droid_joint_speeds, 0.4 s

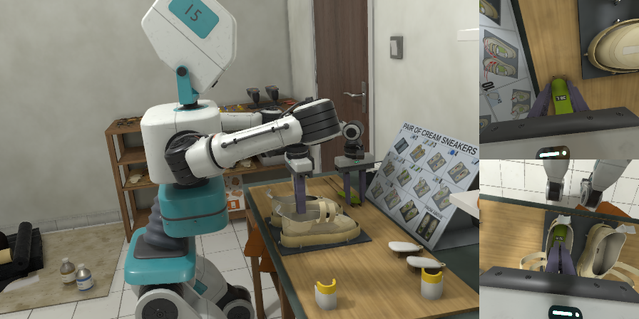R joints 107 26 -105 118 -80 76 88, 354 -65 126, 0 0 -100, -1 100 0, 3. L joints 82 15 -91 49 86 -83 -55, 609 150 31, 0 1 -100, -100 -1 0, 41. Torso joints 257. Base. Camera 83 -1161 635, 9 95 -29, 99 -12 -10

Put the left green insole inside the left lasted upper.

[0.05, 0.06, 0.00, 0.03, 0.04, 0.01, -0.08, 0.95, 0.03, 0.02, 0.00, 0.06, 0.01, -0.03, 0.01, 0.69, 0.002, 0.000, 0.000, 0.000]
